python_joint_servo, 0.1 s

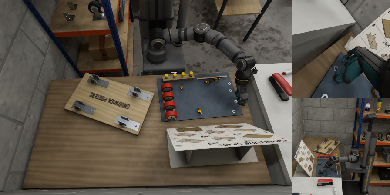R joints -93 79 -96 69 70 65 21, 453 428 28, -1 0 -100, 100 7 -1, 15, tips 14 20 91, 14 59 92, 5 37 63. Torso joints 410. Base. Camera 842 -33 890, -44 -4 -90, 1 100 -5
arm.servo_j([-1.619, 1.383, -1.670, 1.197, 1.213, 1.129, 0.363])
arm.gripper.move(0.015)
arm.move_thumb(0.014, 0.020, 0.091)
arm.move_index(0.014, 0.059, 0.092)
arm.move_middle(0.005, 0.037, 0.063)
torso.move(0.410)
base.move(0.000, 0.000, 0.000)

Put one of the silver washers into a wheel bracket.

arm.servo_j([-1.622, 1.396, -1.665, 1.204, 1.213, 1.118, 0.363])
arm.move_thumb(0.014, 0.019, 0.091)
arm.move_index(0.014, 0.058, 0.092)
